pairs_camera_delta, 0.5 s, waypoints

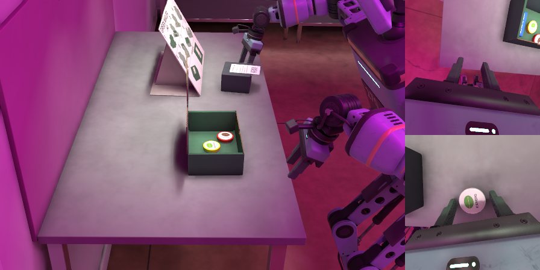R 178 -297 2085, -28 84 46, -23 -53 82, 71. L 226 80 1234, -39 65 65, 6 -68 73, 40. Base. Camera 888, 2 -84 -54

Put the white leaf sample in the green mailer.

R: position x=+0 y=-1 z=+0 rotation rx=+0.1 ry=+0.6 rz=+0.6 grip=-21 | L: position x=+0 y=+0 z=+0 rotation rx=+0.0 ry=-0.2 rz=+0.3 | base forward=+0 left=+0 turn_left=+0.0
